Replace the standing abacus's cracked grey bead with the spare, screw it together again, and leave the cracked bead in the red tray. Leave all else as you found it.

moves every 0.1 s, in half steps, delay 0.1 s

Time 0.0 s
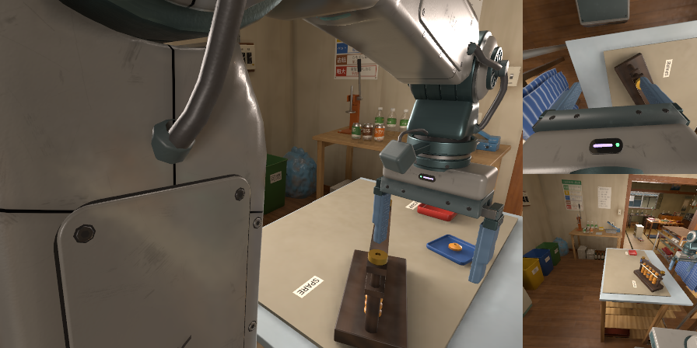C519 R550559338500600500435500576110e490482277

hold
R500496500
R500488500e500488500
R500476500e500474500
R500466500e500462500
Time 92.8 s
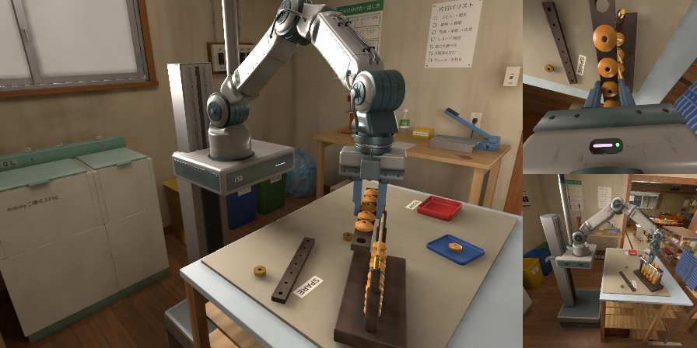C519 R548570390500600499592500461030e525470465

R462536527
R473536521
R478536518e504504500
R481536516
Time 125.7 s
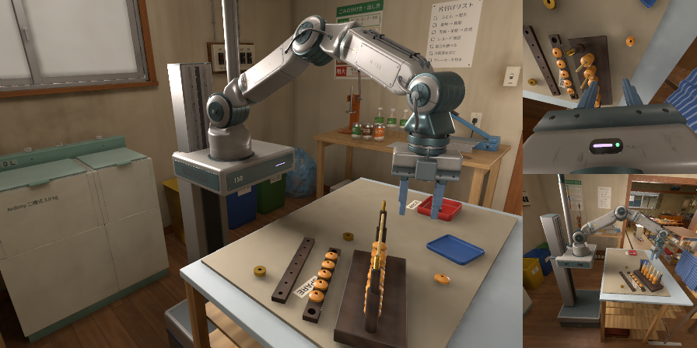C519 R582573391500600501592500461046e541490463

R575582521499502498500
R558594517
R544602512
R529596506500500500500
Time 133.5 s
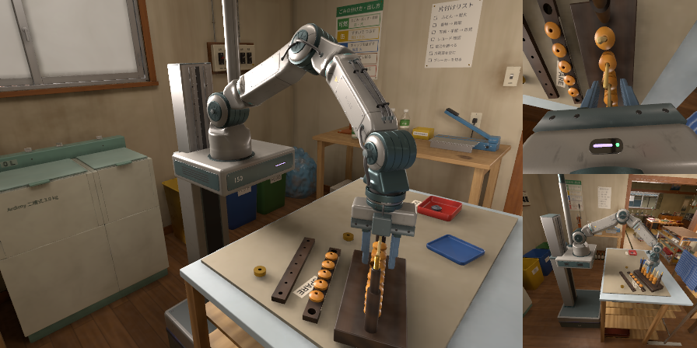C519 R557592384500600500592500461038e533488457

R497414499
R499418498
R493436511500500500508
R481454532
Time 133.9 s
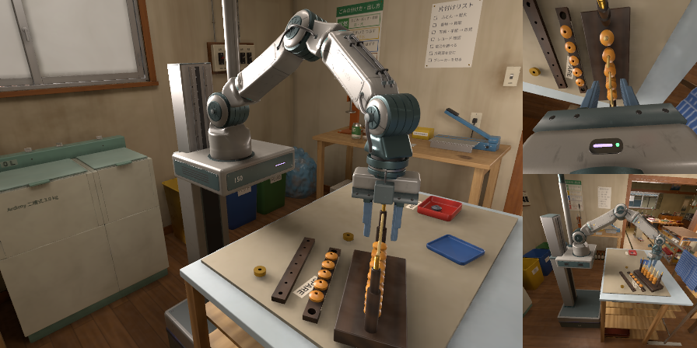C519 R557575384500600500592500461038e530479461

R466472557e490444547
R457490576
R450510585
R448528586
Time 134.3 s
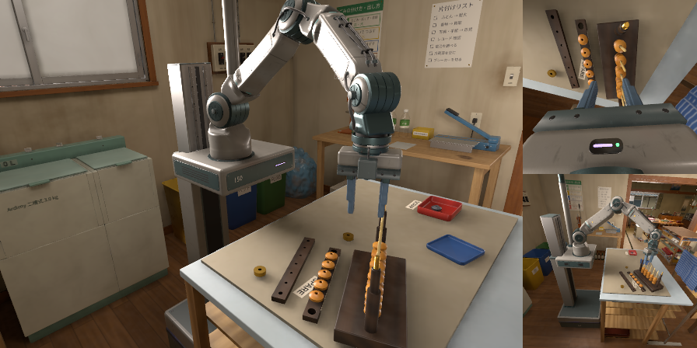C519 R549571397501600500592499461046e527467472

R454546576501502502500
R466566561
R479570540
R488560519
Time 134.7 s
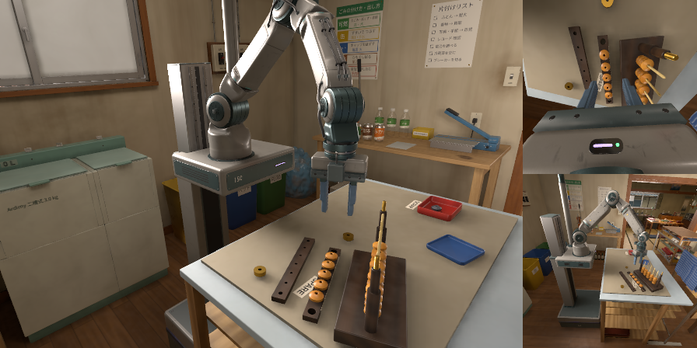C519 R540582412500600500592500460046e526464474

R494542506
R498526501
R500512500
R500506500
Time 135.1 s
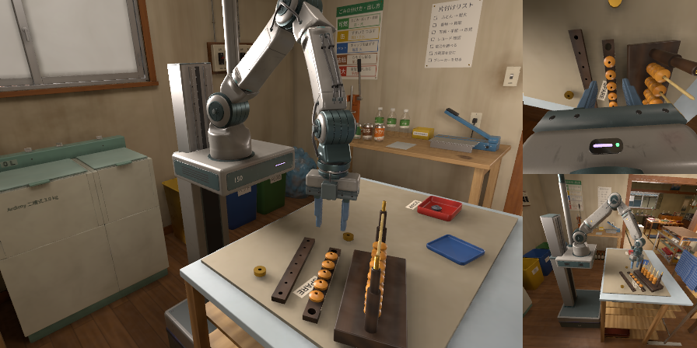C519 R539589413500600500592500460046e527467472

hold
hold
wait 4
R495512487
R488526472
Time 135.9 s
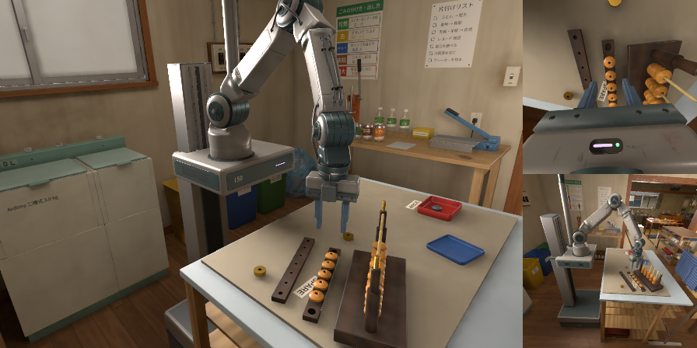C519 R539590413500600500592500460046e527468471

R480544454
R475558445
R476568451
R485572467
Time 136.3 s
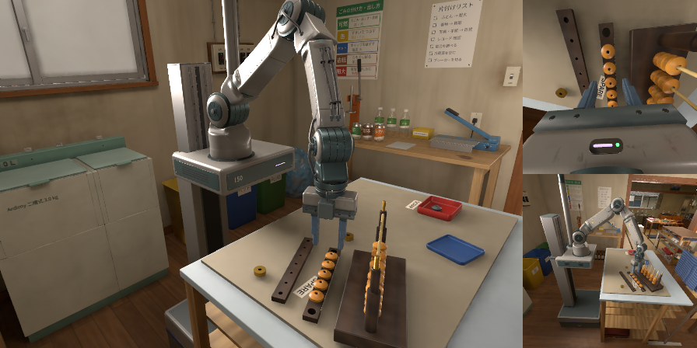C519 R535600403500600500592500460046e527477460

R493566483
R500554496
R499538498
R500524500
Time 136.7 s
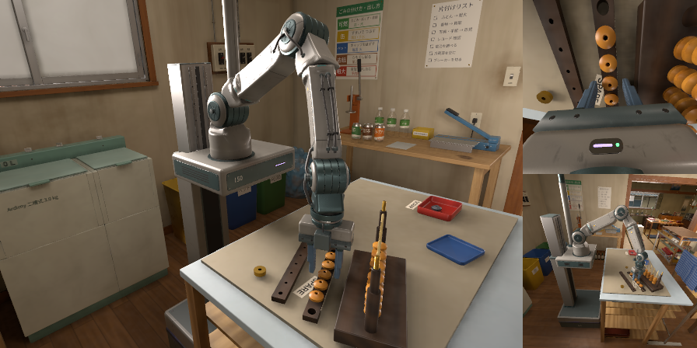C519 R534613400500600500592500460046e528486454

R500514500
R500508500
hold
hold
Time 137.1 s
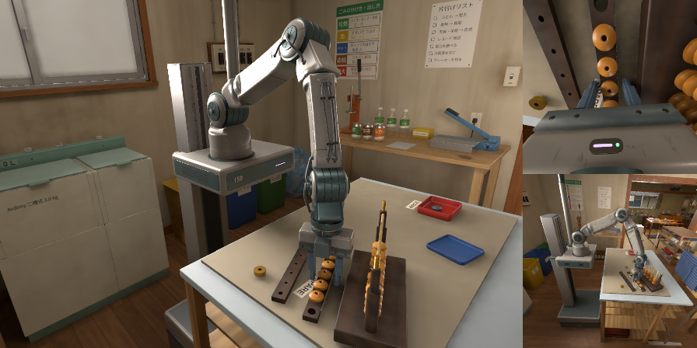C519 R534616400500600500592500460046e528487453

R498500501500500500465
hold
hold
hold
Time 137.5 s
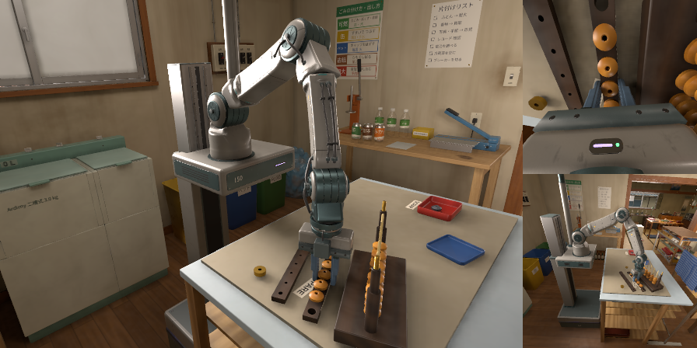C519 R534616400500600500592500460030e528487453

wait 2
R500488500
R500474500
R503454498
R506440494
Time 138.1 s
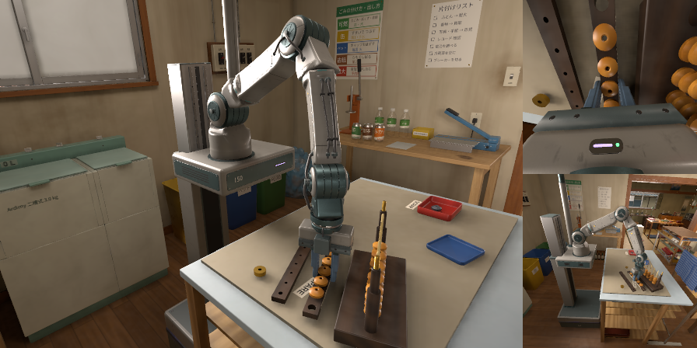C519 R534611400500600500592500460030e528484455

R509432492
R510432489
R513432486
R514432485e502476524
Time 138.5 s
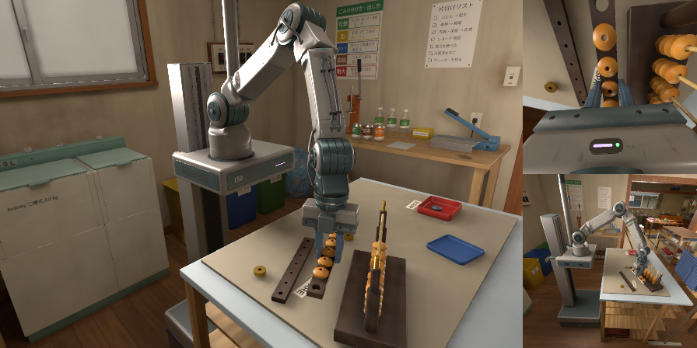C519 R536597398500600500592500460030e527477460

R516432484
R518434483
R519434482
R521434481
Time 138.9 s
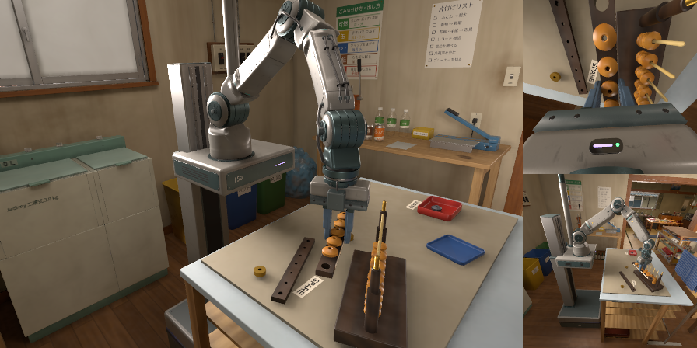C519 R540583394500600500592500460030e526472464

R523434480
R523436480
R519446482
R519456484
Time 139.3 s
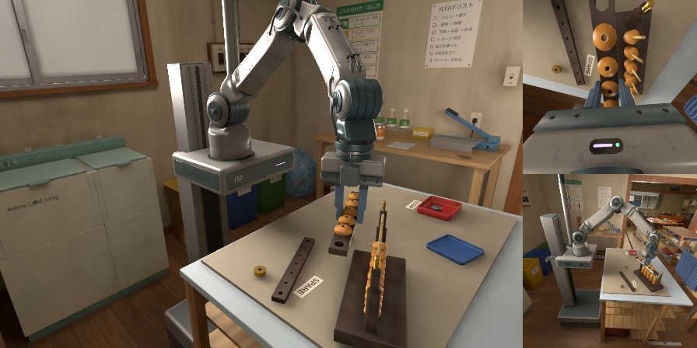C519 R544570390500600500592500460030e526470466

R515472489
R509484492
R504492495
hold
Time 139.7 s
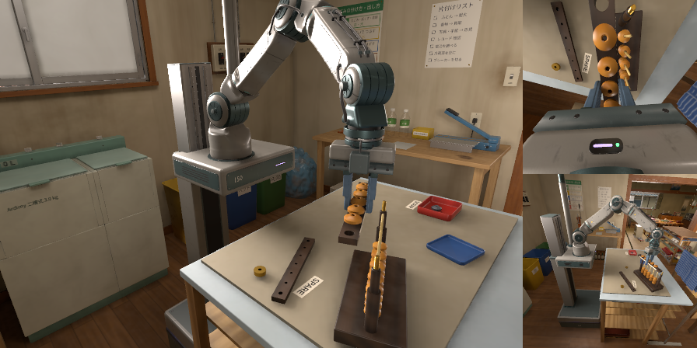C519 R547566388500600500592500460030e526470465

hold
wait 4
R511500496
R524500490
R537506483500498500500
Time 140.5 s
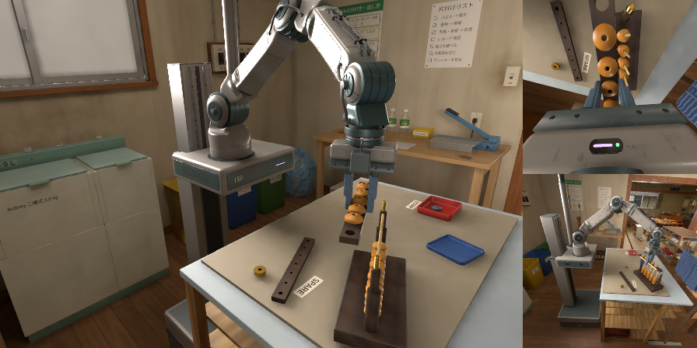C519 R548566388500600500592500460030e527472465

R542510480
R534518483
R523526489
R511526496
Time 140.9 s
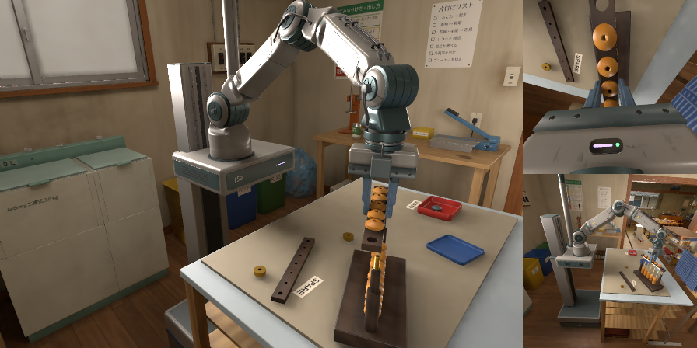C519 R556569384500600500592500461030e530478461

R503522498
R500520500
R500520500
R500518500
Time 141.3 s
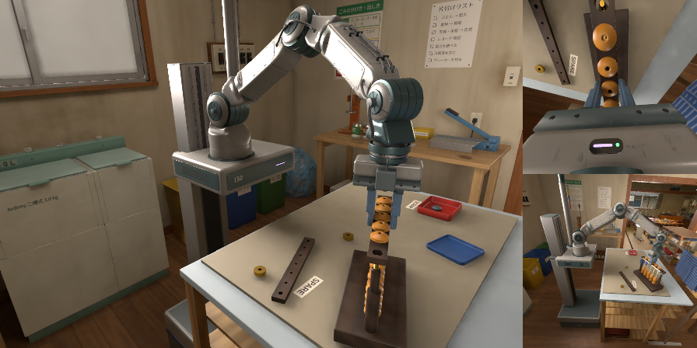C519 R557574384500600500592500461030e531480460

R500514500
hold
R500502500
hold
